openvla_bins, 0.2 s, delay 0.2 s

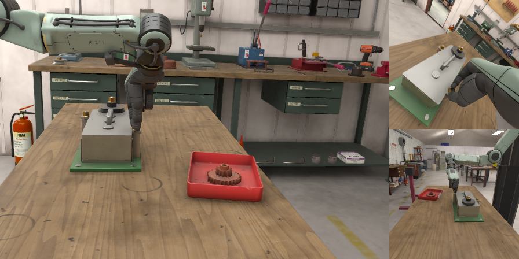R -153 -18 1022, -6 96 26, -29 -26 92, 1, tips 19 41 148, 22 71 150, 8 52 83, -14 48 74. Base. Camera 364, 6 -96 -26

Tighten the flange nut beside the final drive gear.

128 129 128 125 185 142 0 128 128 128 128 128 128 128 128 127 128 128 127 128 128 128
